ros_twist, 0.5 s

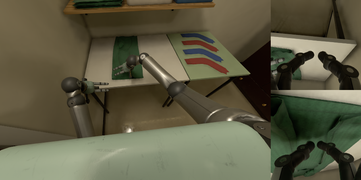R 710 13 784, 45 24 -86, -24 96 14, 3, tips 0 -11 145, 23 102 130, 0 10 147, -23 103 129. L 500 244 852, 47 -5 -88, 1 100 -5, 7, tips 0 13 145, 23 -101 130, 0 -11 146, -23 -99 132. Base. Head -6 59. Camera 122 -7 1414, 51 -6 -86, -11 -99 0

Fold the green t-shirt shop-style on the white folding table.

right_twist: {linear: {x: 0.002, y: 0.000, z: -0.021}, angular: {x: 0.00, y: 0.00, z: 0.00}}
right_gripper: {position: 0.004}
right_thumb: {thumb_x: 0.000, thumb_y: 0.000, thumb_z: 0.000}
right_index: {index_x: 0.000, index_y: 0.000, index_z: 0.000}
right_middle: {middle_x: 0.000, middle_y: 0.000, middle_z: 0.000}
right_ring: {ring_x: 0.000, ring_y: 0.000, ring_z: 0.000}
left_twist: {linear: {x: 0.000, y: 0.000, z: 0.000}, angular: {x: 0.00, y: 0.00, z: 0.00}}
left_gripper: {position: 0.007}
left_thumb: {thumb_x: 0.000, thumb_y: 0.000, thumb_z: 0.000}
left_index: {index_x: 0.000, index_y: 0.000, index_z: 0.000}
left_middle: {middle_x: 0.000, middle_y: 0.000, middle_z: 0.000}
left_ring: {ring_x: 0.000, ring_y: 0.000, ring_z: 0.000}
cmd_vel: {linear: {x: 0.000, y: 0.000}, angular: {z: 0.000}}
head: {pan: 0.00, tilt: 0.00}
